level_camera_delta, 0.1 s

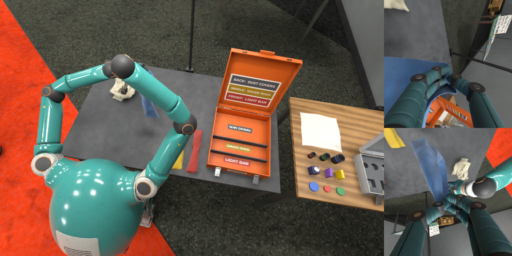R -214 647 577, -11 81 58, -97 -22 13, 0, tips 0 -5 146, 12 5 147, -12 5 148. L -226 854 799, 49 64 59, 31 -77 56, 0, tips 0 2 145, 12 -2 145, -12 -6 147. Base. Camera 1124, 4 89 46, 100 -5 0

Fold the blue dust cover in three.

R494505476497497506501t500514493i500490495m500486494 L507487503504508514501t500471480i500520488m500524487 B500500500
